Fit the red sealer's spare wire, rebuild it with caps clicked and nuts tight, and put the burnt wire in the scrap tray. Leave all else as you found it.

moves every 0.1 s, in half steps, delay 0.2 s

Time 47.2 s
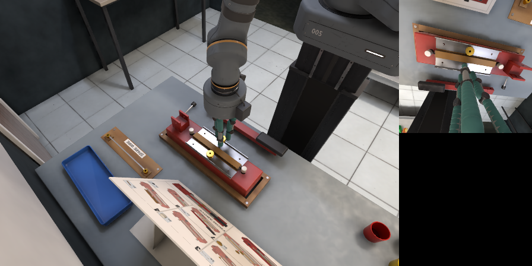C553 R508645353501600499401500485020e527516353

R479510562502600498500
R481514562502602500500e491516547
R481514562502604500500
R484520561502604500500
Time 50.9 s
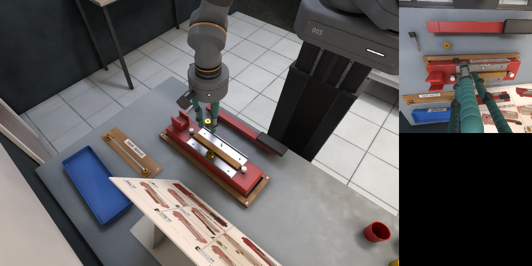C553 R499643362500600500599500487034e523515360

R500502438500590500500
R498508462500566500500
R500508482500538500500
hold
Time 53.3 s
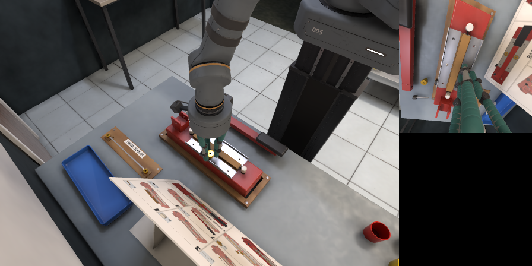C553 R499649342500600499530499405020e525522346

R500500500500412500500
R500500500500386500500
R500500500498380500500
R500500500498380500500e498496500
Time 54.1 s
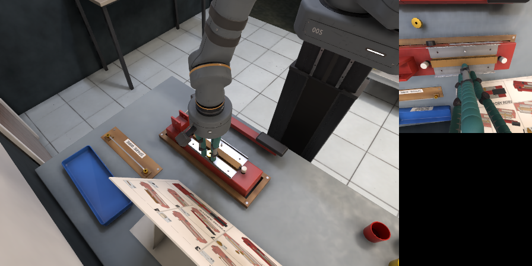C553 R499649342500600500600500505020e523522345

R498500500498380500500
R498500500498380500500e500498500
R498500500498380500500
R498500500498380500500
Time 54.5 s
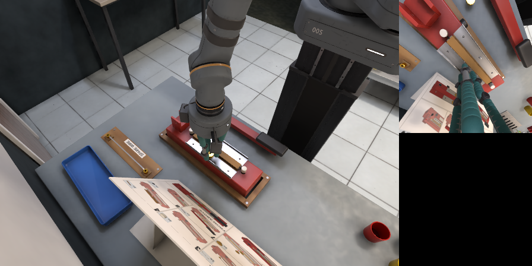C553 R499649342500600500558500581020e521521345

R498500498498380500500
R498500498498380500500
R498500498498378500500
R498500498498378500500e494496501
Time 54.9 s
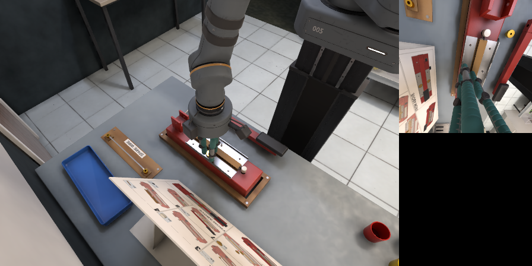C553 R499649342500600500473500596020e520520344

R498500498498380500500
R498500498498380500500
R500500498498380500500
R500500498498380500500e496498500
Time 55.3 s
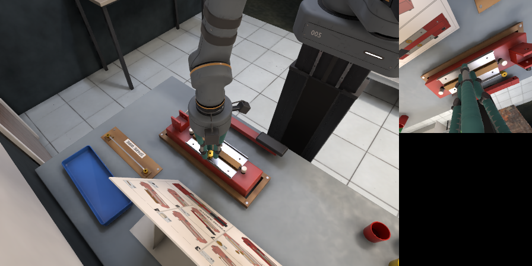C553 R499649342500600500408500539020e518519344

R500500498500380500500
R500500498500380500500
R500500498498380500500e494498499
R500500500498380500500
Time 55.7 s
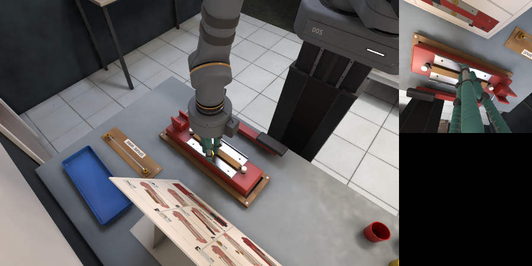C553 R499649342500600500412500452020e516519344

R500500500498382500500
R500500500500420500500
R500500500500468500500
hold
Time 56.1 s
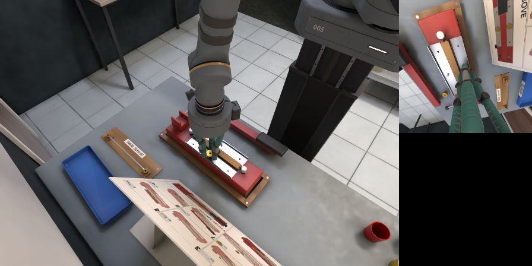C553 R499649342500600500478500402020e514518344

hold
R500500500500500500510
R500500500500500500509
hold
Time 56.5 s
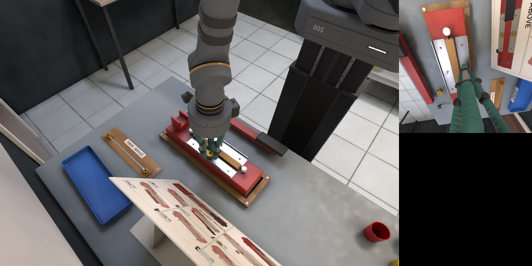C553 R499649342500600500485500401021e514518344

hold
R500500500500504500500
R500500500500540500500
R500500500500588500500
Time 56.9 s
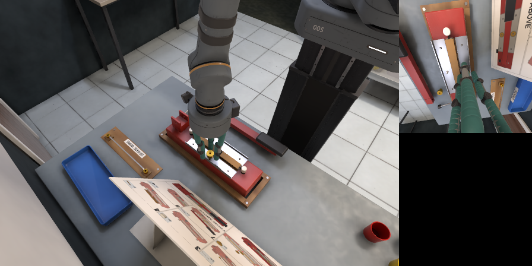C553 R499649342500600500485500401030e514518344

R500500500502614500500
R500500500502620500500e510502499
R500500500500620500500
R502500500500620500500
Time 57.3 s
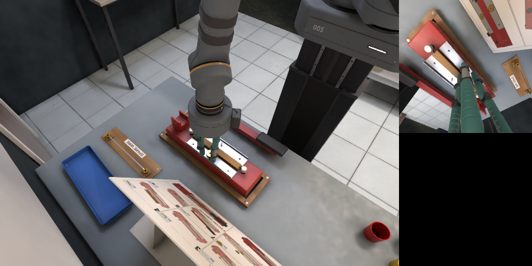C553 R499649342500600500428500430030e515518344

R500500500500620498500
R500500500500620498500e512506501
R500500500502620500500
R502500498502620500500
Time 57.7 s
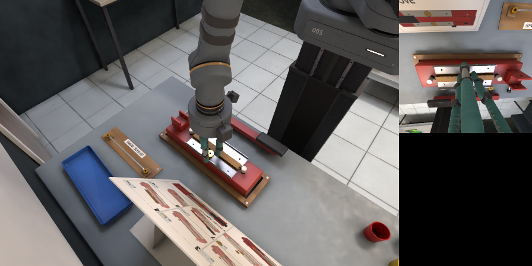C553 R499649342500600499401500513030e516519344

R502502500502620500500
R498500500502620500500
R498500500500620500500
R500500500500620500500
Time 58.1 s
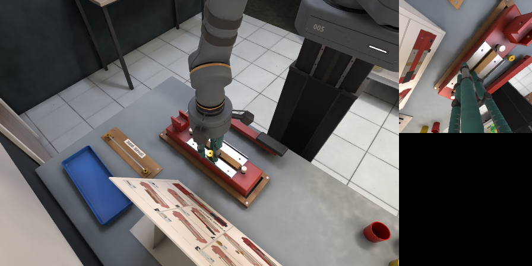C553 R499649342500600500448500585030e519520344

R500500500502620500500
R500500500502620500500
R500500500502620500500e516504502
R500500500502620500500
